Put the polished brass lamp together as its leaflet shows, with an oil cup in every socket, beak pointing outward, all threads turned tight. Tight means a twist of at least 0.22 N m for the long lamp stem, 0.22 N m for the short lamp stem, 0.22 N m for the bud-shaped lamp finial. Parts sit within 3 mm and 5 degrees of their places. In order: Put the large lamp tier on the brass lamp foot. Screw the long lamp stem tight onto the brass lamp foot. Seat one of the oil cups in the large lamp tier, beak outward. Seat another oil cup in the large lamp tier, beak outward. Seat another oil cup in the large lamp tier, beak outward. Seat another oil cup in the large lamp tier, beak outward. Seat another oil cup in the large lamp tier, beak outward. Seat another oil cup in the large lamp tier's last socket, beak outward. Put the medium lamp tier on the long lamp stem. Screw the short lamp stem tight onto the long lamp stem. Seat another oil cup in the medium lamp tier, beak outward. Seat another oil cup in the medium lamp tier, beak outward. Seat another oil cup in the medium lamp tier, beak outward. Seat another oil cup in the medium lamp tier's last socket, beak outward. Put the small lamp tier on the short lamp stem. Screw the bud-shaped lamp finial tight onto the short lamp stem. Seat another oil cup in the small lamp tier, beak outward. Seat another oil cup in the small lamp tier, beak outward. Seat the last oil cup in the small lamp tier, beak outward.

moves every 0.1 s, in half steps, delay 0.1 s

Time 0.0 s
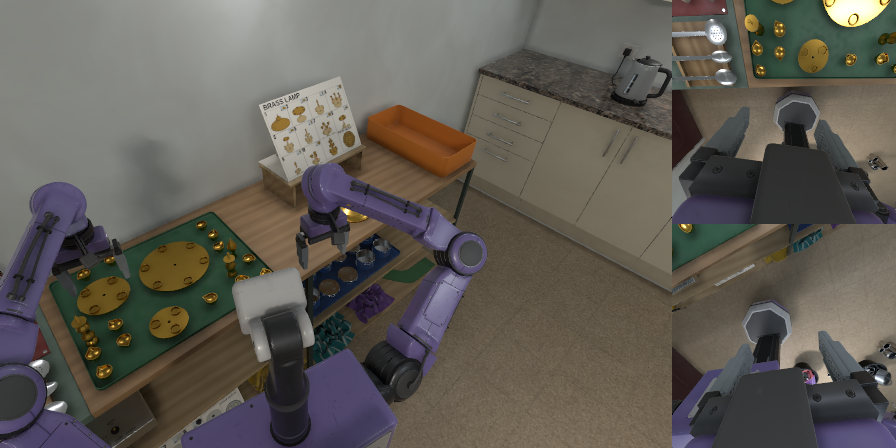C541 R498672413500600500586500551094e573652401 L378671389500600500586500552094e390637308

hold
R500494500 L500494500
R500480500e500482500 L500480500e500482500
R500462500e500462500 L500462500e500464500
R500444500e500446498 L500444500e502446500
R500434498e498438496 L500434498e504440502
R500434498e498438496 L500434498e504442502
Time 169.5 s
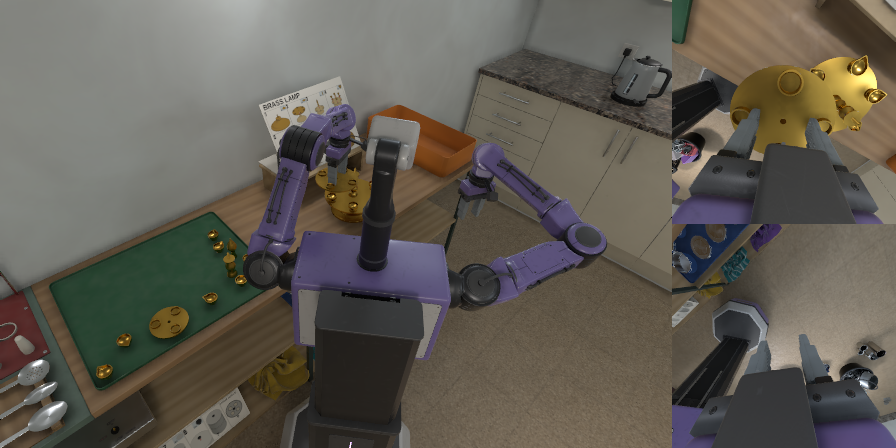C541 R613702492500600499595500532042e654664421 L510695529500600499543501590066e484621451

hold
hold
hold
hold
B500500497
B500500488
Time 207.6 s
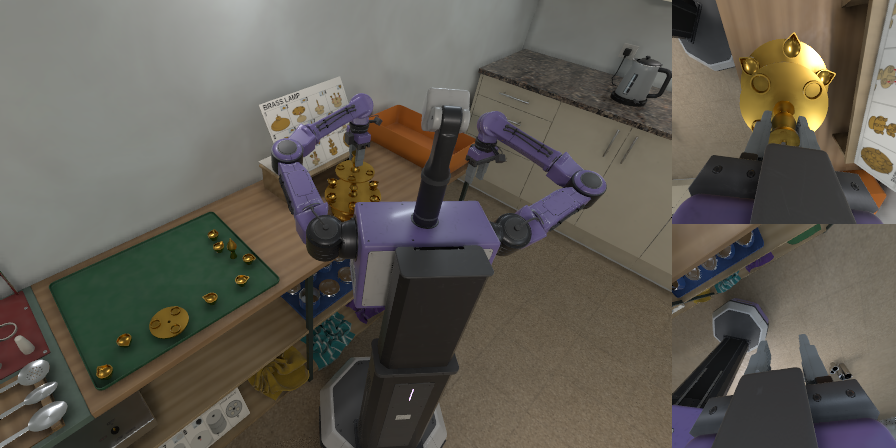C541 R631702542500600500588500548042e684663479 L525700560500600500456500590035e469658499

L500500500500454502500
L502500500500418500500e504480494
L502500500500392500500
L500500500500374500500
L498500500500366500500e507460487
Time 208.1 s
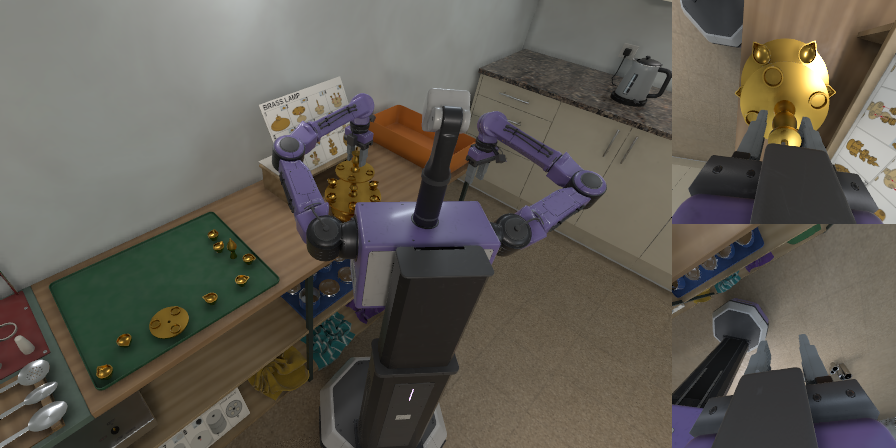C541 R631702542500600499588500548042e684664479 L525700560499600499416500554046e470653498

L500500500502362500500
L500500498502362500500
L500500498500362500500e513460485
L498498500500362500500
L500498500500362500500
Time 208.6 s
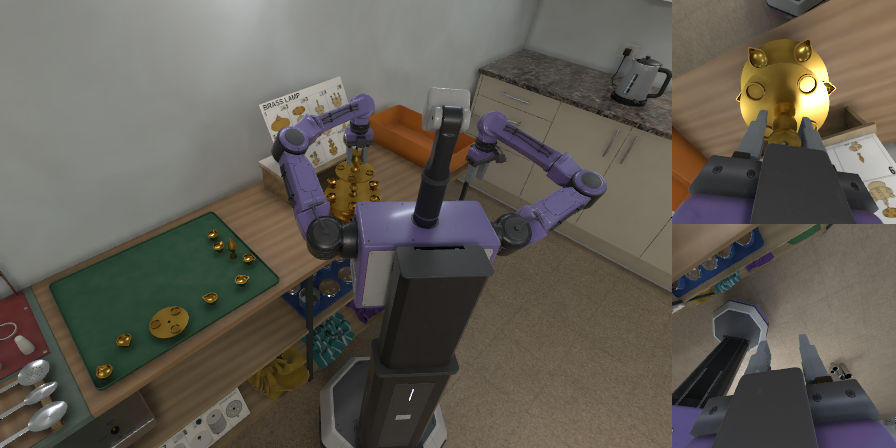C541 R631702542500600499588500548042e684663479 L525700560500600499407500463046e472645495

L500498500500362500500e519462485
L500500500500362500500
L500500500500362500500
L498500500500362500500
L498498500500362500500e527462482
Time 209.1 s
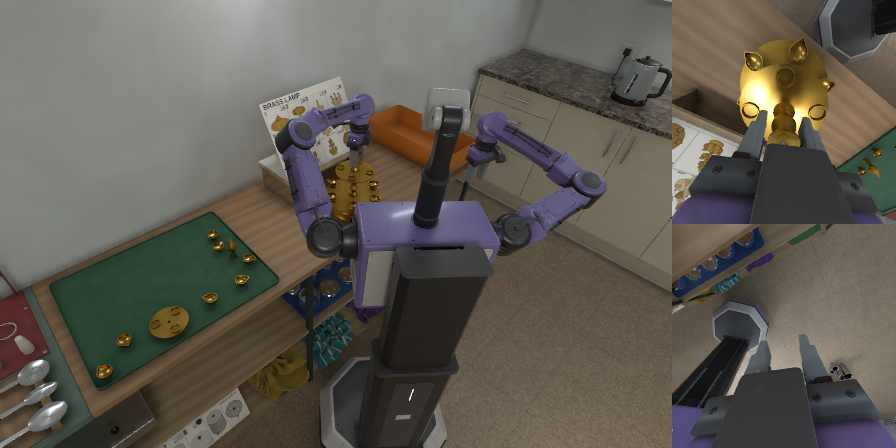C541 R631702542500600499588500548042e684663479 L525700560500600499468499405046e476639493

L500498500500362500500
L500498500500362500500
L500500500500362500500
L498500500500362500500e539468481
L500500500500364500500
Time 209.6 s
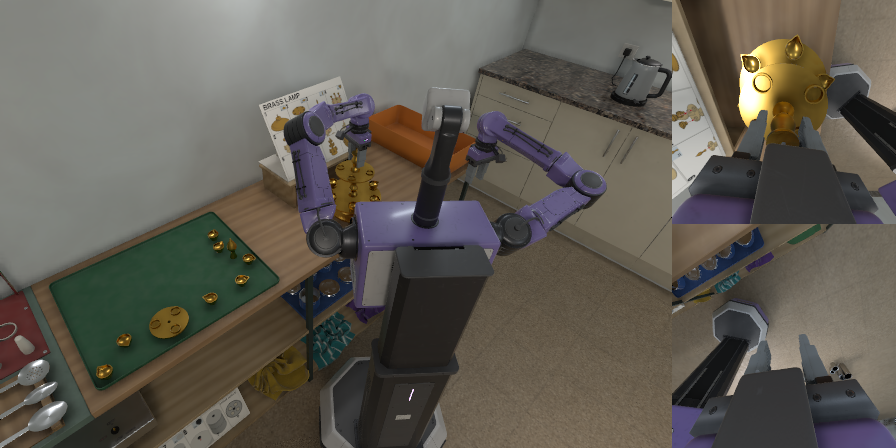C541 R631702542500600499588500548042e684663479 L525700560501600500567499426046e485629488

L500498500500364500500
L500498500500362500500
L498498500500362500500e547478483
L500498500500362500500
L498500500500366500500
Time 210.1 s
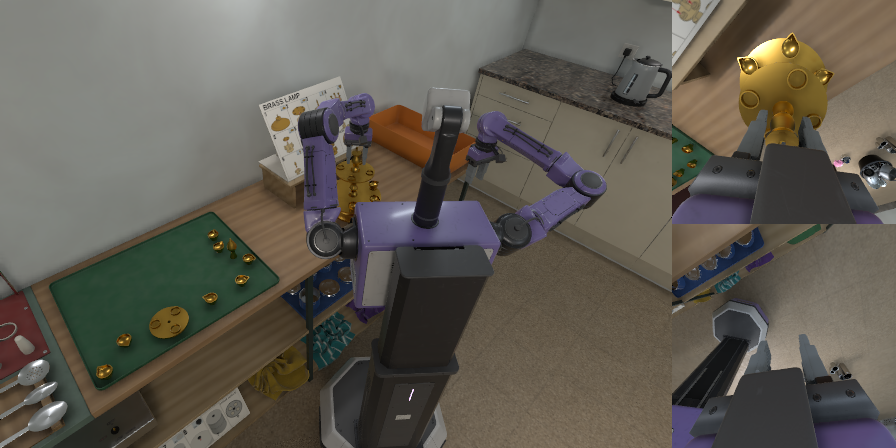C541 R631702542500600499588500548042e684663479 L525700560500600500599500512046e494624485

L498500500500384500500
L498500500500406500500
L500500500500436500500
L500500500500464500484
L500498500500502500500
